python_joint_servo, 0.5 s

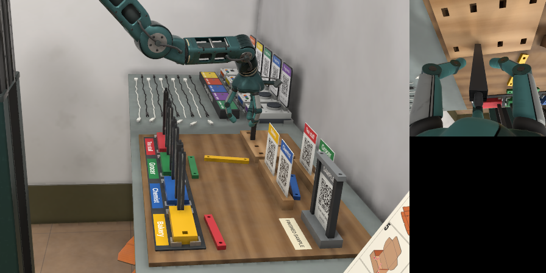R joints -11 34 57 29 -63 131, 595 147 101, -1 0 -100, -61 -80 1, 52, tips 0 -35 153, 30 17 152, -29 17 153. Torso joints 791. Base. Camera 202 -1348 633, 16 92 -36, 99 -16 5
arm.servo_j([-0.189, 0.597, 0.989, 0.505, -1.095, 2.292])
arm.gripper.move(0.052)
arm.move_thumb(0.000, -0.035, 0.153)
arm.move_index(0.030, 0.017, 0.152)
arm.move_middle(-0.029, 0.017, 0.153)
torso.move(0.791)
base.move(0.000, 0.000, 0.000)

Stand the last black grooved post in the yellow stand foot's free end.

arm.servo_j([-0.174, 0.716, 0.736, 0.535, -0.958, 2.236])
arm.move_thumb(0.000, -0.034, 0.153)
arm.move_index(0.029, 0.017, 0.152)
arm.move_middle(-0.029, 0.017, 0.152)
